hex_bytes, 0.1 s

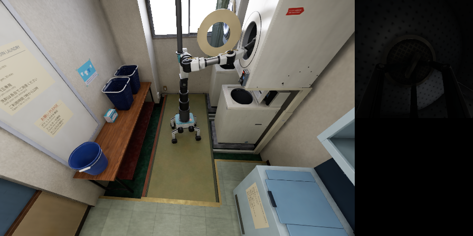R 1030 450 1298, 95 18 -25, -18 98 5, 22, tips 0 -18 200, 16 9 199, -14 8 200. Base. Camera 1950, -4 73 68, 100 6 0

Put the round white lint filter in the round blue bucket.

800800800800800800E908008008007F17F88008137F5800800800800
